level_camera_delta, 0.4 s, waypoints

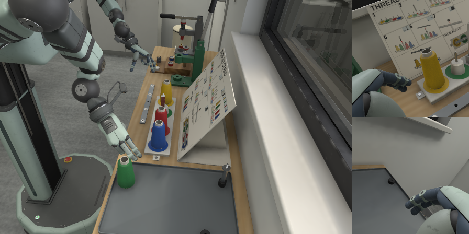R -89 514 493, 41 90 14, 42 -5 -91, 60, tips 12 3 105, 20 75 106, 6 76 106, -9 33 55. L -117 550 1018, 3 86 -50, -100 7 7, 81, tips 13 11 103, 20 -89 104, 5 -89 105, -8 -34 56. Base. Camera 1430, 4 62 78, 100 -7 0

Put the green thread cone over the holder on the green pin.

R454518486499505502501t500500500i500500500m500500500r500500500 L501500501t500500500i500500500m500500500r500500500 B500500500
